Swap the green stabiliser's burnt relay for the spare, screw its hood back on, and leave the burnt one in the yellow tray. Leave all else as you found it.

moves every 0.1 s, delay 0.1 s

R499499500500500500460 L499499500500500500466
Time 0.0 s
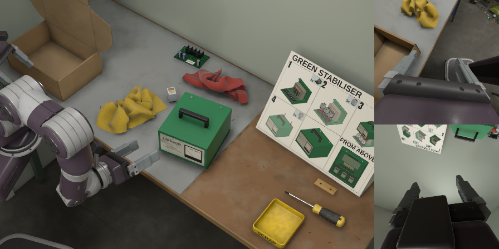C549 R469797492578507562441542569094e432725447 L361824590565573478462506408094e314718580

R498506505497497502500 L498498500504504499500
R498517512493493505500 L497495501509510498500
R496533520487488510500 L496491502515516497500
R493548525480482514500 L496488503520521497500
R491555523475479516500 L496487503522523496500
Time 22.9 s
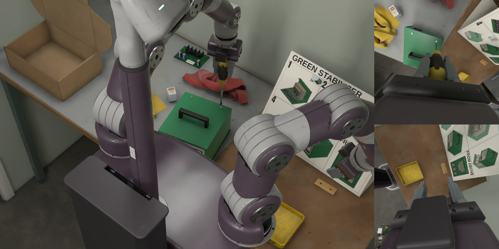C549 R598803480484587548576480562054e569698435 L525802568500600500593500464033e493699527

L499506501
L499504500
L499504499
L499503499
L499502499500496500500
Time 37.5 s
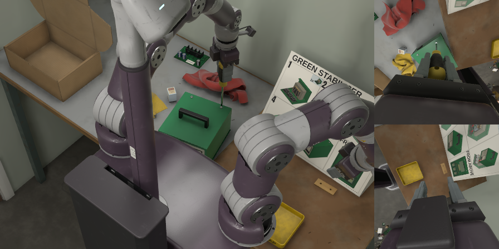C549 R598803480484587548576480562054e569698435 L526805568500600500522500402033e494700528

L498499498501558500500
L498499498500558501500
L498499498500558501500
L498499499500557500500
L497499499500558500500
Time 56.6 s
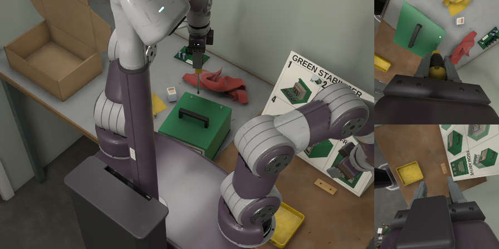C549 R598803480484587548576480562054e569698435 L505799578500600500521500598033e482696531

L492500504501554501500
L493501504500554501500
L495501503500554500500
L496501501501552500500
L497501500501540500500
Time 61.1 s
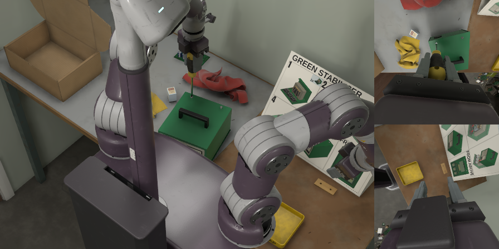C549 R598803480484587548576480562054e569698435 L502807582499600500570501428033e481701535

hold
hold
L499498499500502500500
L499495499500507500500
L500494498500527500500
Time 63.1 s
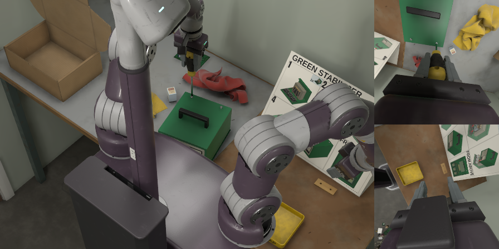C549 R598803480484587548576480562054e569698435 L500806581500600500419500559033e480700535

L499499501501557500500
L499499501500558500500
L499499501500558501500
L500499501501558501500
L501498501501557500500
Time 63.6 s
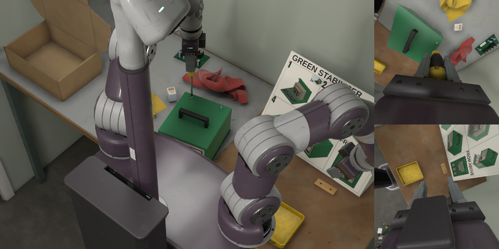C549 R598803480484587548576480562054e569698435 L500806581500600499505501600033e480700535

L501498500501554500500
L500499500500534500500
L499499499500512500500
hold
hold
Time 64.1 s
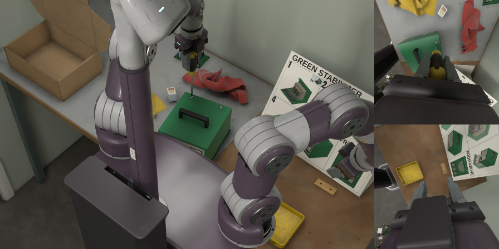C549 R598803480484587548576480562054e569698435 L500806582500600500579500562033e480700535

L500502500
L500505500500495500500
L499504499500475500500
L498502497500454499500
L498501497500444499500
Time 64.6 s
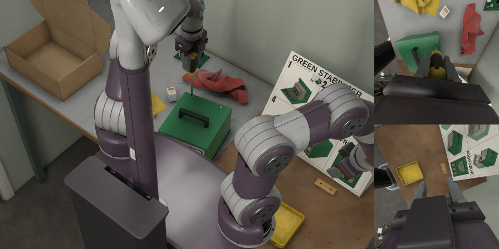C549 R598803480484587548576480562054e569698435 L500807582500600500567500574033e480701536

L499501497499441499500
L499501498499441499500
L499501497499441499500
L500501497499441499500
L500501497499442499500
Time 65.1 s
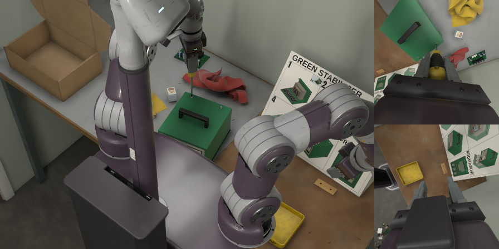C549 R598803480484587548576480562054e569698435 L500807581500600500465500594033e480701535

L500501497499442499500
L500501497500441498500
L501501498500441498500
L501501499499442499500
L501501499499441499500
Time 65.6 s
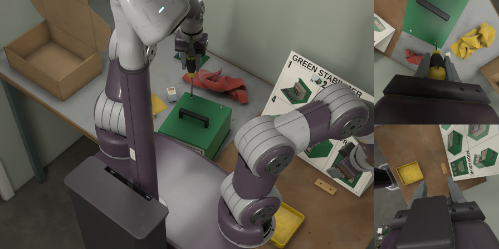C549 R598803480484587548576480562054e569698435 L501807580500600501400500510033e480700535

L501501499500441498500
L501501499500441498500
L501501500500442498500
L500501500500442498500
L500501500500442499500
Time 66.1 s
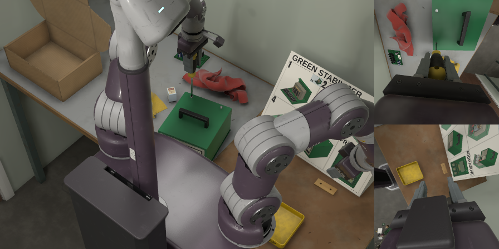C549 R598803480484587548576480562054e569698435 L501807581499600500448500415033e481701535

L500501501500441499500
L499501501500441499500
L499501500500441498500
L498500500500446499500
L499497500500468499500
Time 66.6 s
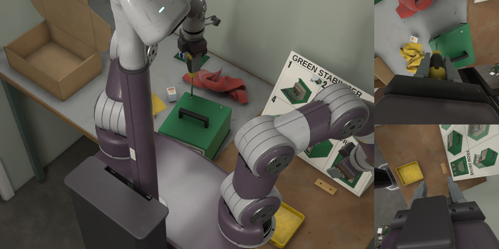C549 R598803480484587548576480562054e569698435 L502807581500600500554500416033e481701535

L499494499500495500500
L500494498500525500500
L500497497500547500500
L500499497500555501500
L499499498501558501500
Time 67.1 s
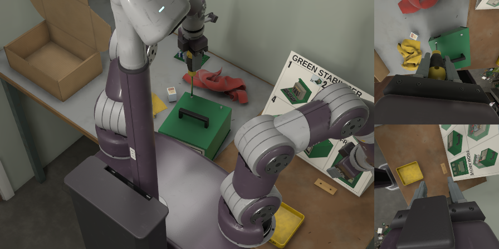C549 R598803480484587548576480562054e569698435 L502805581500600500545500411033e481700535

L499499498500558500500
L498499498500558500500
L498499498500557501500
L498499498500558501500
L498499498500558501500
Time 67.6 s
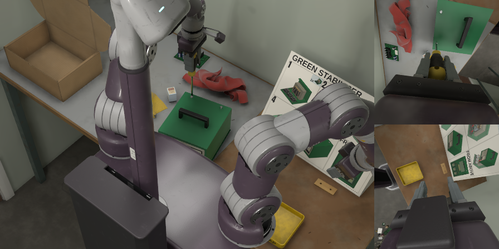C549 R598803480484587548576480562054e569698435 L501805581500600500449500414033e481700534

L497499499500557500500
L497499499500557500500
L498499500501558501500
L498499500501558501500
L498498500500557501500
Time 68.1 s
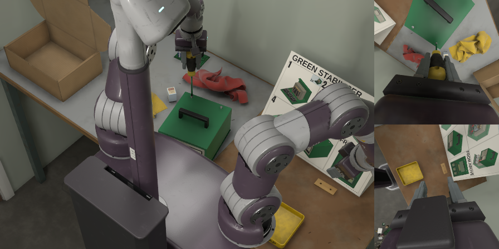C549 R598803480484587548576480562054e569698435 L500806581500600500402500518033e480699534

L498498501500558501500
L498499501500558501500
L499499501501558500500
L499499501501557500500
L499499500500558501500
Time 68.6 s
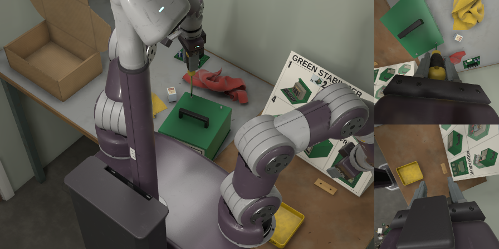C549 R598803480484587548576480562054e569698435 L500805581500600500472500596033e480700535

L500499500500558501500
L501499501501558500500
L501499501501553500500
L500499500501533500500
L499499499500511500500
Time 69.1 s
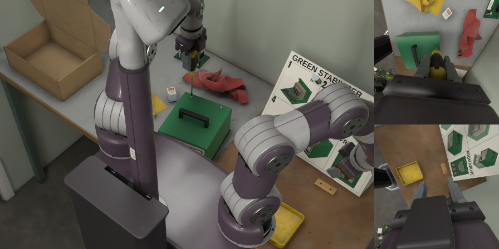C549 R598803480484587548576480562054e569698435 L500805582500600500565500576033e480700535

hold
hold
L500502499
L500505499500496500500
L499504499500475500500
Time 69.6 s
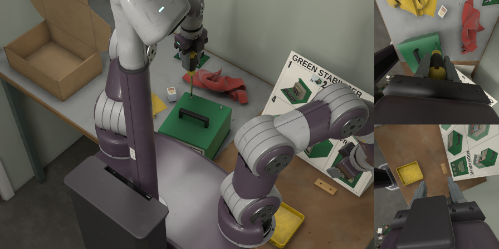C549 R598803480484587548576480562054e569698435 L500806582500600500579500562033e480701536

L498502497500453500500
L498501497500444499500
L498501497500441499500
L499501497499442499500
L499500497499442499500
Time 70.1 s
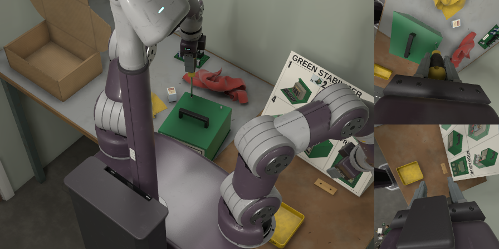C549 R598803480484587548576480562054e569698435 L500807581500600501509499600033e480701535

L500500497499442499500
L500500497499442499500
L500500497499441499500
L500500498499442499500
L501500498499442499500
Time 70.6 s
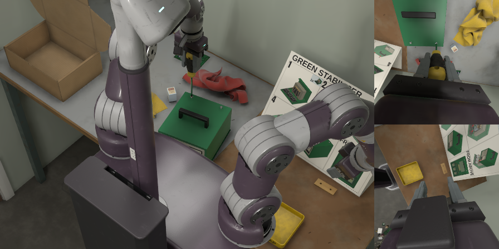C549 R598803480484587548576480562054e569698435 L500807581500600500420499561033e480700535

L501500498499442499500
L501500498500442498500
L501500499500442498500
L501500500499442498500
L501500500499442499500
